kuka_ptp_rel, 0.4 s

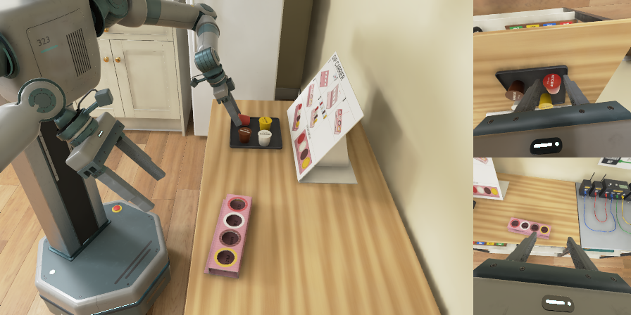R joints 62 56 -41 131 -114 89 41, 600 -256 295, 60 24 -77, 37 -93 0, 80. L joints 33 69 -55 136 -141 90 -89, 466 406 38, 36 21 -91, -50 87 1, 60. Torso joints 736. Base. Camera 990 -669 834, -34 69 -64, 89 45 2

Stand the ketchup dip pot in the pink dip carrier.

L: PTP_REL {A1 -0.24, A2 -0.09, A3 -0.17, A4 -0.18, A5 -0.45, A6 -0.17, A7 0.00}
L: GRIP(51.6)
